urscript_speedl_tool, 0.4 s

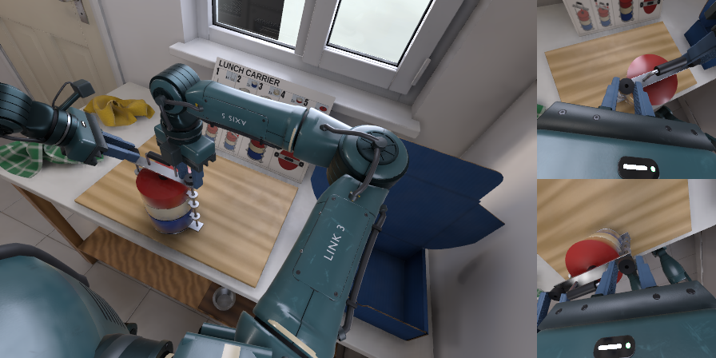R -110 426 362, 1 100 0, 82 -1 -57, 33. L -254 421 418, 57 71 40, 56 2 -83, 25. Base. Camera 1387, 11 74 66, 99 -14 0

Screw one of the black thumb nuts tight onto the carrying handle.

speedl(in_tool([0.000, 0.000, 0.000, 0.01, -0.01, -1.97]), a=5) # right
rq_move(179) # right
speedl(in_tool([0.000, 0.000, 0.000, 0.00, 0.00, 0.00]), a=5) # left
rq_move(214) # left
set_base([0.000, 0.000, 0.000])
